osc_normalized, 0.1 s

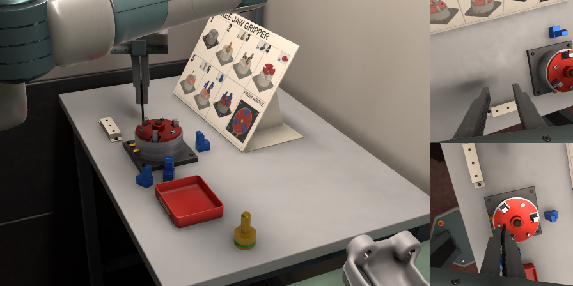R 482 160 161, 0 0 -100, 84 -54 0, 4. L 578 334 143, -4 -20 -98, -27 -94 20, 42. Base. Camera -148 -961 735, 53 70 -48, 80 -60 1

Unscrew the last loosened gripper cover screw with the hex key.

[0.018, 0.002, -0.002, -0.001, 0.001, -0.322, 1.00, 0.000, 0.000, 0.000, 0.000, 0.000, 0.000, 0.34, 0.000, 0.000, 0.000]
